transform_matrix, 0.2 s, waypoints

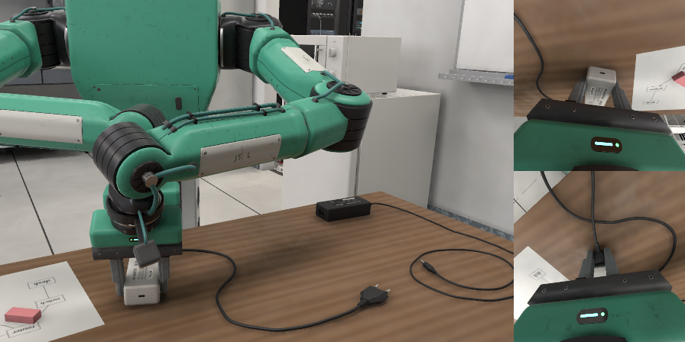R 518 63 16, -1 0 -100, -13 99 0, 19. L 613 77 23, -32 -5 -95, 14 -99 0, 47. Base. Camera 1220 212 360, -96 4 -27, 3 100 2
right matrix: -0.991 -0.134 -0.014 0.518 -0.134 0.991 0.002 0.063 0.014 0.004 -1.000 0.016; gripper: 0.019
left matrix: 0.936 0.143 -0.321 0.613 0.135 -0.990 -0.047 0.077 -0.325 0.001 -0.946 0.023; gripper: 0.047
base: 0.000 0.000 0.000

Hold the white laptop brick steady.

right matrix: -0.991 -0.133 -0.004 0.515 -0.133 0.991 0.010 0.062 0.003 0.010 -1.000 0.016; gripper: 0.000
left matrix: 0.931 0.139 -0.338 0.612 0.130 -0.990 -0.052 0.075 -0.342 0.005 -0.940 0.020; gripper: 0.037
base: 0.000 0.000 -0.001
